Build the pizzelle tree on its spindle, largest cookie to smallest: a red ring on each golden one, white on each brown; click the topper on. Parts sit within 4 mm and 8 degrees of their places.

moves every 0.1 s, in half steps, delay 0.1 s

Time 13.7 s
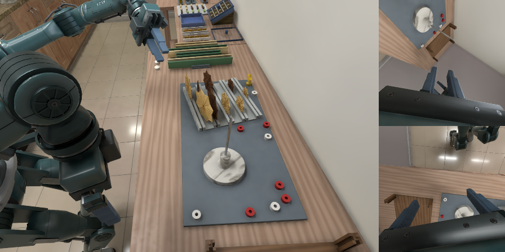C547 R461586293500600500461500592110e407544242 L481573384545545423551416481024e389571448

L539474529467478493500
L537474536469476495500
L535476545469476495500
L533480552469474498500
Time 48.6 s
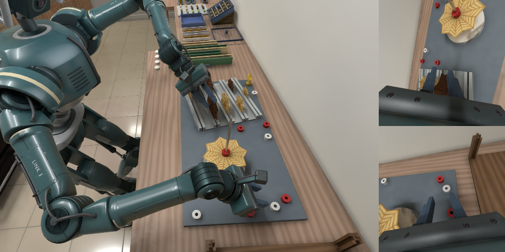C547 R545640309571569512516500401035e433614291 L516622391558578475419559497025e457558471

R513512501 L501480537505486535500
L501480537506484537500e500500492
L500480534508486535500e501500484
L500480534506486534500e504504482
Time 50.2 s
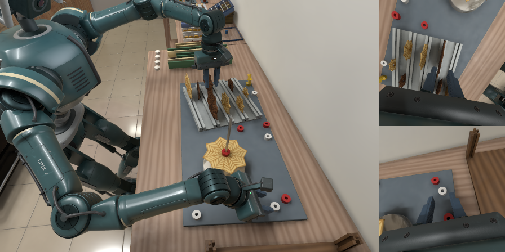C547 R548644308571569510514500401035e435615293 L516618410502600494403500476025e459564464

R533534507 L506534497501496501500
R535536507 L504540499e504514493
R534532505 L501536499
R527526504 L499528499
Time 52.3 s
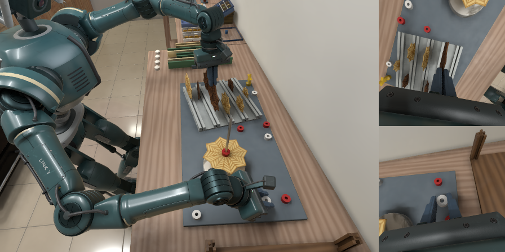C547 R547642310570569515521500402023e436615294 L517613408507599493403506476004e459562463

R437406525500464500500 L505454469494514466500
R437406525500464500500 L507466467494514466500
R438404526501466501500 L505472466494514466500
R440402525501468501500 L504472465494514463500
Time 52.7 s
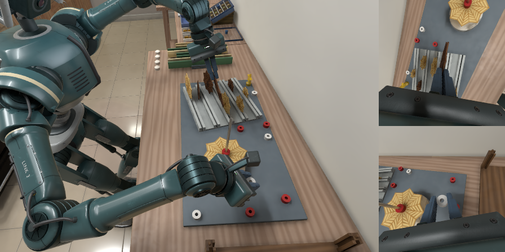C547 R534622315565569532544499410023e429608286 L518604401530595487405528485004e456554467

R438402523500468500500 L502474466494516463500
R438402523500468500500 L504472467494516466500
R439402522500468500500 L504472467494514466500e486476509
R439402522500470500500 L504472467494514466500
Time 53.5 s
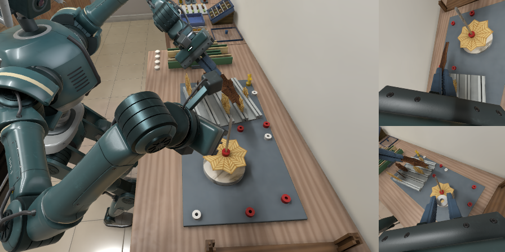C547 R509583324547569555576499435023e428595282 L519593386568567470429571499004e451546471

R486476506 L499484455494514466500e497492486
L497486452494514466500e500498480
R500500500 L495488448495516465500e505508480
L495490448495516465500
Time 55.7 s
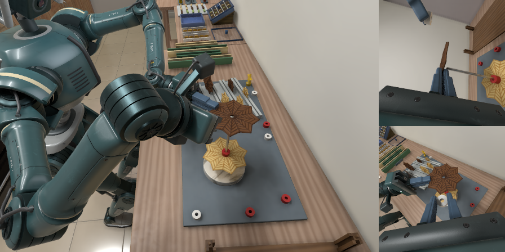C547 R506578325544569557579500439023e430593283 L515594352579500439500600499004e460568455

L502506510
L502508510
L500508508
L500510506
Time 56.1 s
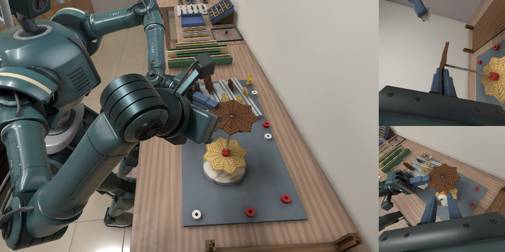C547 R506578325544569557579500439023e430593283 L516595354579500439500600499004e460569457

L499510501e500500497
L500512500
L500510497
L500512500
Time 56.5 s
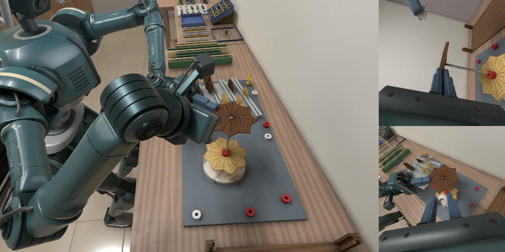C547 R506578325544569557579500439023e430593283 L515597354579500439500600499004e460569457

hold
hold
hold
L501518499
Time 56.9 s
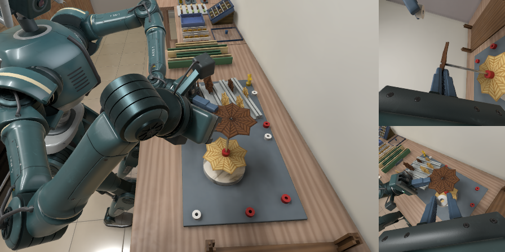C547 R506578325544569557579500439023e430593283 L515599354579500439500600499004e461570457

L501538499
L500564500e506540491
L501578501
L501588501
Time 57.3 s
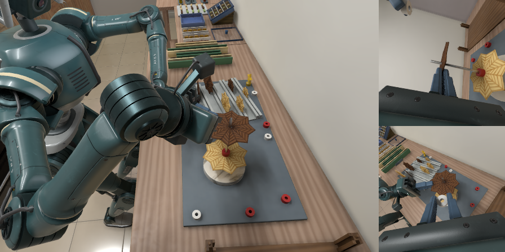C547 R506578325544569557579500439023e430593283 L516608354579500439500600499004e461575456

L500590500e503562486
L500584500
L500574500
L500556500
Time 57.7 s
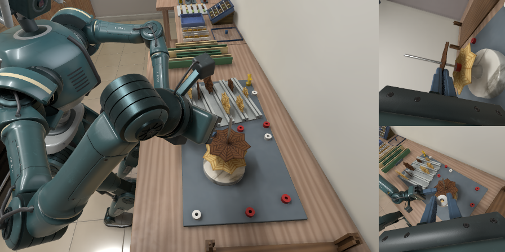C547 R506578325544569557579500439023e430593283 L516626354579499439500600499004e462588453

L500538500
L500518500
hold
hold
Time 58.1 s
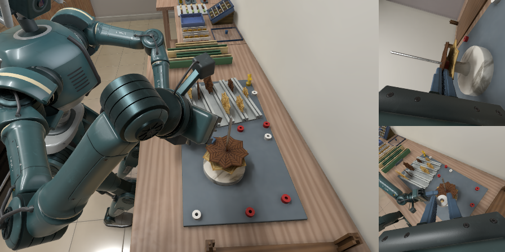C547 R506578325544569557579500439023e430593283 L515633354579499439500600499004e461595452

R512506514 L500500500501500501506
R527514529 L497500503
R545526552 L487498513e503490508
R556532566 L475498523e504488515
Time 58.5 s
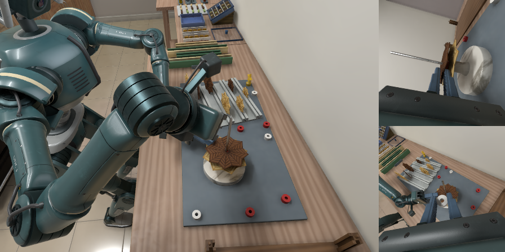C547 R510580329544569557579500439023e432593285 L515633355579500439500600500009e461595452

R562534577 L466500526
R559532574 L468502524
R540532550 L482500516
R520534525 L492500506
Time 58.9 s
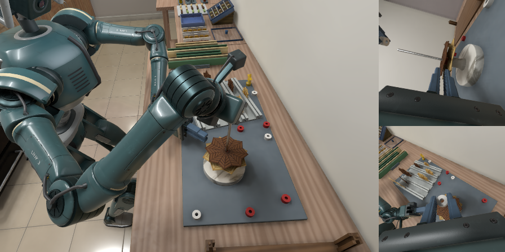C547 R523587344544569557579500439023e443596293 L509633360579500439500600500009e462593457

R506524508
hold
hold
hold
R500500497
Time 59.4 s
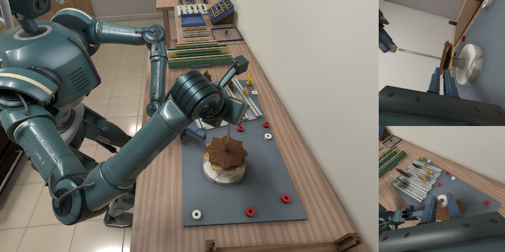C547 R524591346544569557579500439023e444598295 L508633360579500439500600500009e462593458

R500504497
R500508497
R499510496
R499510496
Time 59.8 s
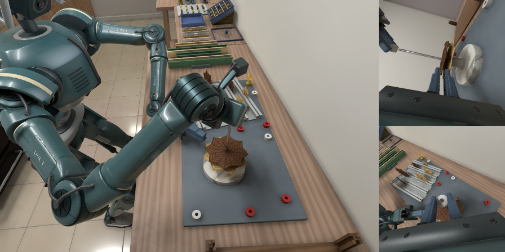C547 R524592346544569557579500439023e443598294 L508633360579500439500600500009e462593458

R499510499
R500510500
R500512500
R500510500
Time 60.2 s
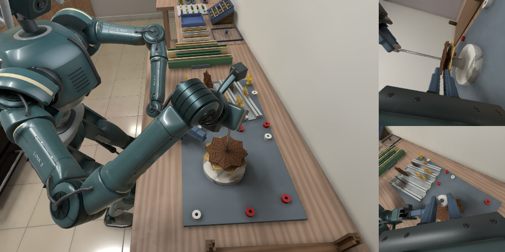C547 R524594345544569557579500439023e442599294 L508633360579500439500600500009e462593458

R500508500
hold
hold
hold
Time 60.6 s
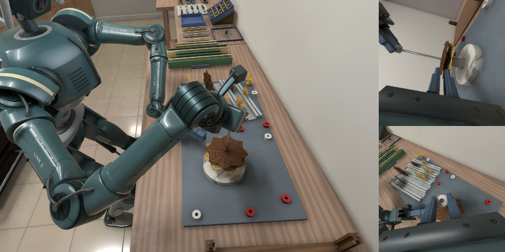C547 R524596346544569557579500439023e442600293 L508633360579500439500600500009e462593458

R499518499
R499538499
R499562499
R500578500
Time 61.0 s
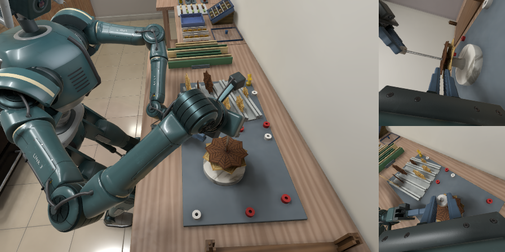C547 R524601345544569557579500439023e441602293 L508633360579500439500600500009e462593458

R500588500
R500588500
R500582500
R500574500
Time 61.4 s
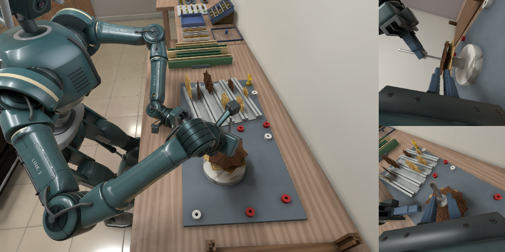C547 R524621345544569557579500439023e434610290 L508633360579500439500600500009e462593458

R499556499
R499536499
R500516500
hold
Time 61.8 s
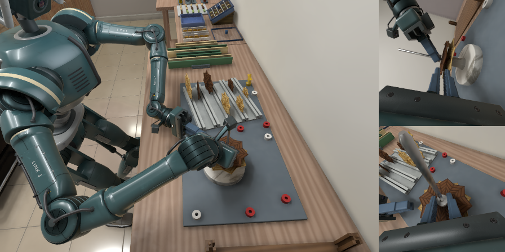C547 R524629345544569557579500439023e432613290 L508633360579500439500600500009e462593458

R500500500
hold
R500500500500500500511 L499498501499500501515
L499496510500498506500
R497498497 L496492524499496513500
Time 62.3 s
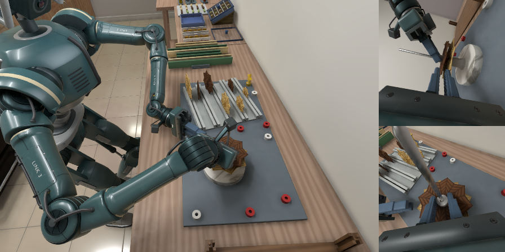C547 R524630345544569557579500439034e432613290 L508633361579502439498600500020e462592458

R490490487 L492488540499496521500
R478480473 L489486554499494530500e502456552
R464464454500502500500e461484471 L488482561499492535500e498444559
R453450443500504500500 L487482562501492537500e494444561
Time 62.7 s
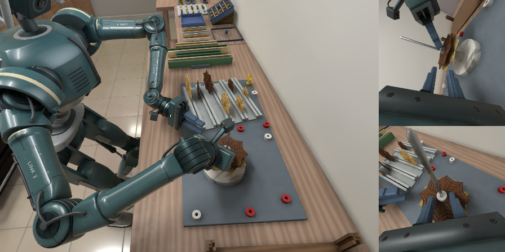C547 R521627342544569557579500439034e430612288 L506630370580514442481598499024e463587466

R448430447501508499500 L485484564501492537500e490446560
R453414462503514497500 L485482564499492538500e484442560
R466404492503522497500 L487482565499492538500e478438560
R482402521503530497500 L487484565499492538500
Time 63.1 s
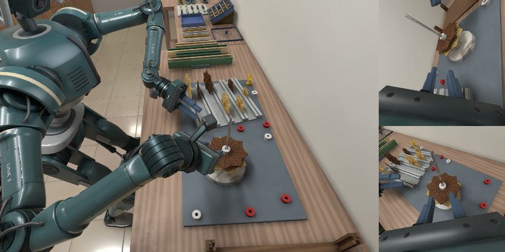C547 R511611332550568554574499432034e420605280 L503627383577536447456589496024e461575478

R496402547503534494500 L487484565501492537500
R505412564503536494500 L485486567501492537500
R518430579506536494500 L487486568499492538500
R527454587506536494500 L488488569499492538500
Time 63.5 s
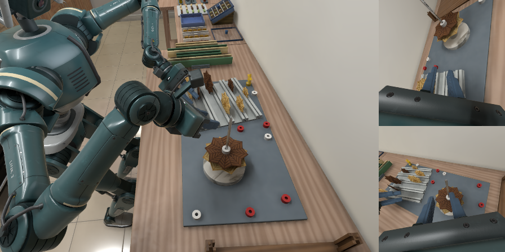C547 R510592342564565541555498416034e425600282 L500623397567555451434574493024e454563490

R535494590504530496500 L487490571501490540500
R542528586504524496500 L487488571502490538500
R543560573503514497500 L490488571501490537500e454462539
R543578562501508499500 L491488572498490537500e461490549
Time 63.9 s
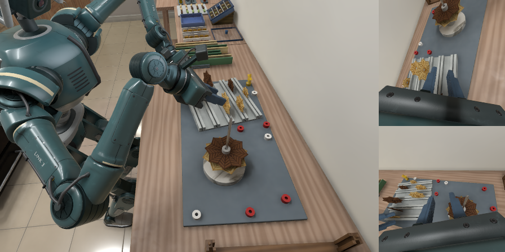C547 R518592361573562529537500407034e442601294 L498621412553572455417554488024e444550499

R546588553 L490492574499490538500
R549588547 L490492574499492538500
R556588543 L488494572499492538500
R561584540 L488496572499492538500
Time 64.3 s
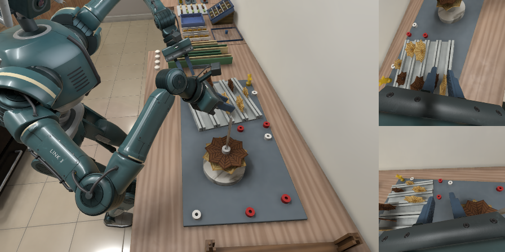C547 R530613373574562527535500406034e448612305 L495618429532584457405526480024e436553513

R566580539 L490498571501494537500
R570578537 L490500565500494534500e486518523
R574574536 L492510548500494525500e492512514
R575572534 L496518530499496516500e499512507
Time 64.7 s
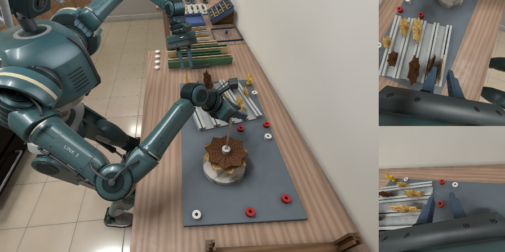C547 R543628380574562527535500406034e451616313 L493618442515589457403505476024e433557517

R575568531 L497516514
R573562529 L500506506501500501500
R558548520
R541534515
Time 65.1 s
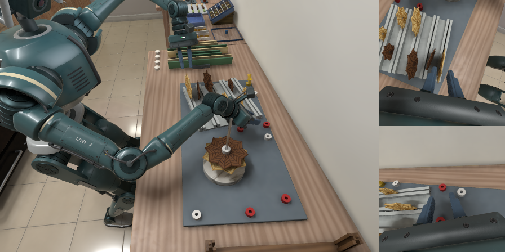C547 R558642386574562527535500406034e457619327 L493620445511590457403500475024e433559519

R523516505
R507502501
hold
hold
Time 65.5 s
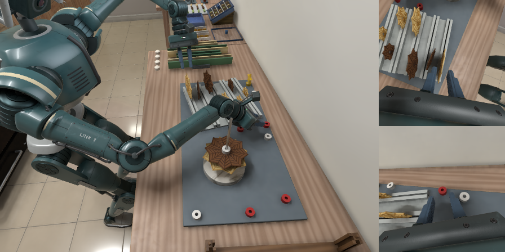C547 R562645387574562527535500406034e458618333 L493620444511590458403500475024e433558518

R513510504 L496512501
R524520510 L494524503
R534528514 L494538503499502501500
R538530515 L497542503
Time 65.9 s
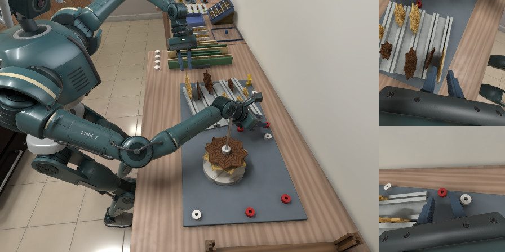C547 R565648389574562527535500406034e459618336 L492624445511590458403500476024e433559519

R534528514 L499540501
R528522511 L499530501
R516514504 L497518500
hold
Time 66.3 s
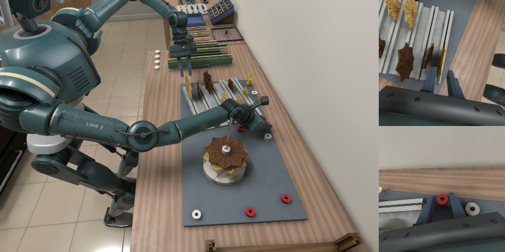C547 R572653391574562527535500406034e462615347 L491631445510590457403500476024e434563520

R500500500
R500500500500500500488 L501498499500500500482
Le501492496
L500500500
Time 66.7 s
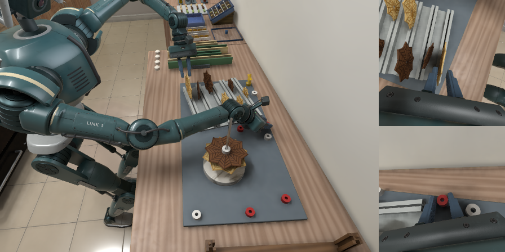C547 R572654391574562527535500406025e462614348 L491631445510590457403500476016e434563520

R500500500500500500495
hold
hold
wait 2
R486488495 L500482500
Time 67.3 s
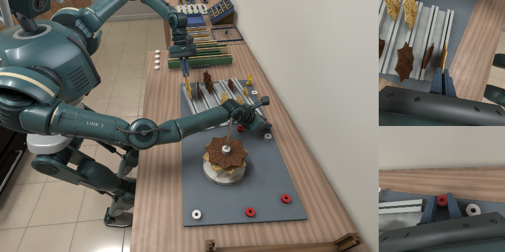C547 R572654391574562527535500406024e462614348 L491631445510590457403500476003e434563519

R470472488 L500462497501500499500
R459446474 L501438476501502490500
R454424464500498500500 L502426455501504482500e496460485
R454410458500496500500 L503432436501506473500e500454475
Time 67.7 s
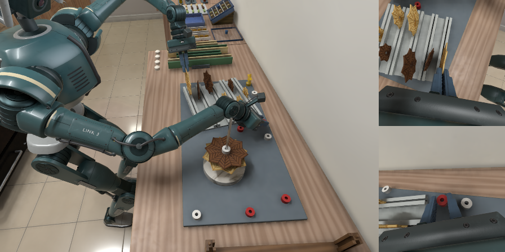C547 R564643387574561527535499406024e460616334 L492620441516589457403506478003e433558518

R458404457 L503444422500508466500e505454466
R461400457500496503500 L504454415499508463500e508452460
R463398458500494503500 L504458415499508463500
R461398457 L506462416501508462500
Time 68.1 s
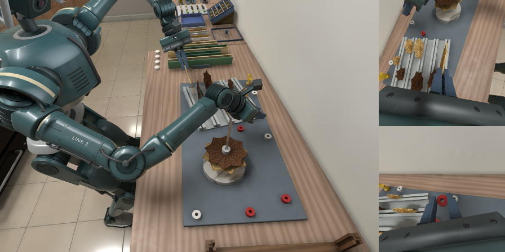C547 R557626379573562529537500407024e458613323 L493611426533584457406528482003e434550512

R463400455499496501500 L506462416501510462500
R461400454499494501500 L507464418499510463500e508450435
R460402452499492501500 L509464419499508463500
R454410450499492501500 L512468422499508463500
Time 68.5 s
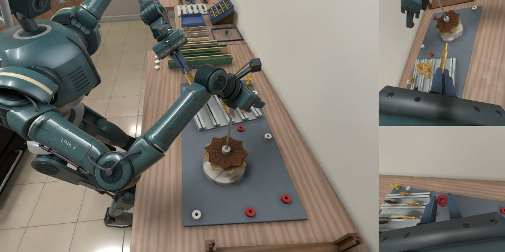C547 R548605369571563532541499409024e456604313 L495603409552572454416553488003e436540500

R450416446499488501500 L514468422499508463500
R444424437500484503500 L520470422499508463500
R440434430499482504500 L522468423501508462500
R434448427496478504500 L524470426499508463500e530514446
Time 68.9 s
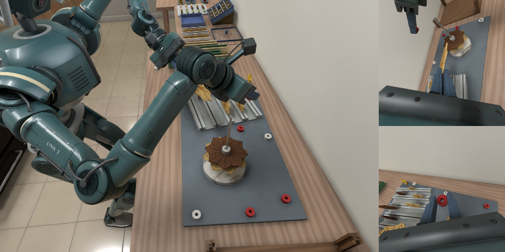C547 R537587357567564538549499413024e451597303 L498596392566557451432573493003e440536487

R431458425496476504500 L526472428499508463500e530518446
R427470420497472506500 L529474427501510462500e532526447
R424480418497470506500 L532476430501508462500e532532447
R425492419497470506500 L533476434498508462500e530534449
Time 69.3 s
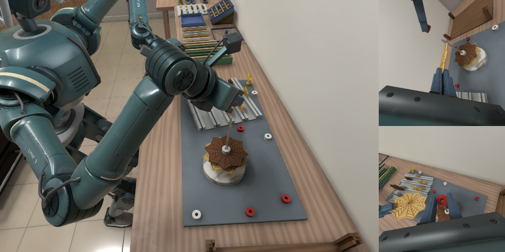C547 R522579341558566548564499424024e442593292 L504590377576537447454589497003e447540475

R428498422497470506500 L533478434499508460500e529536447
R444502437497476506500 L533482434501508462500e526540447
R461502457499482504500 L533488434499508463500e525546446
R481504479 L535504439499508463500e525554446
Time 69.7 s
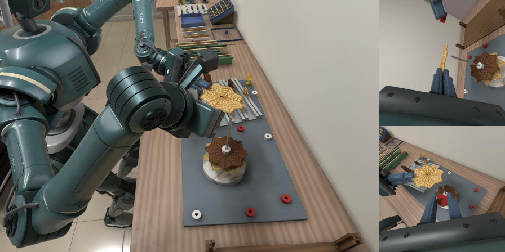C547 R508578327546569556578500437024e431592284 L511586362580516442480598499003e452547463

L530522443501508467500
L518536462501506479500
R501500501 L507540484
L501526499500500497500
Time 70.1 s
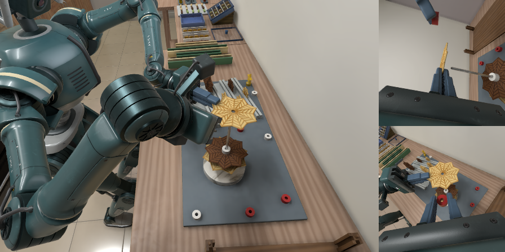C547 R506578325544569557579500439024e430592283 L516592352579501439499600500003e458561453

hold
hold
hold
L500502503
L499504504
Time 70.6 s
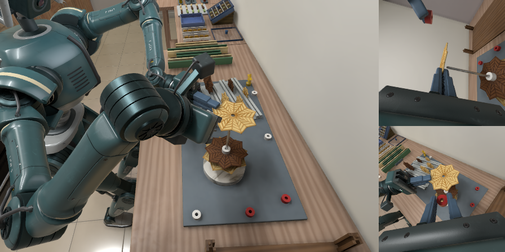C547 R506578325544569557579500439024e430592283 L516594352579500439500600500003e458562453

L499508507
L499510507
L500510506
L500510503
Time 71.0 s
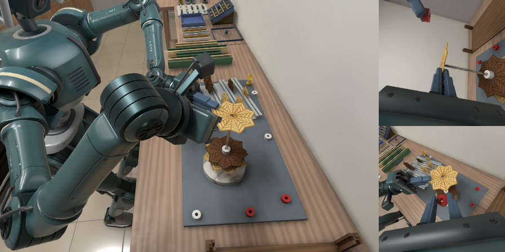C547 R506578325544569557579500439024e430592283 L516595354579500439500600500003e458563454

L499510501
L499510501
L500510500
L500512500
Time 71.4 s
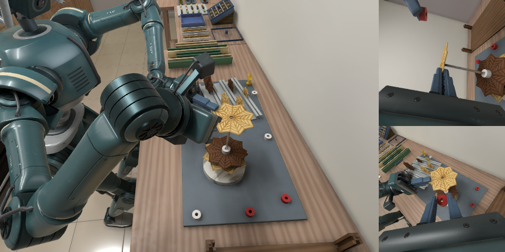C547 R506578325544569557579500439024e430592283 L515597354579500439500600500003e459564454

L500510500e500502494
hold
hold
hold
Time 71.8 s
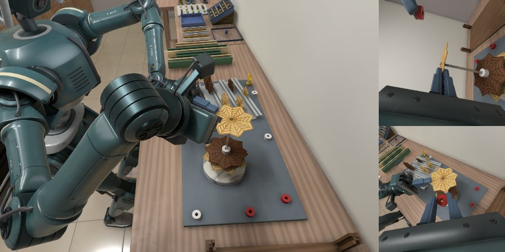C547 R506578325544569557579500439024e430592283 L516599354579500439500600500003e459565453

L500514500
L500532500
L500554500
L501570499e508548489
L501580499e507554484
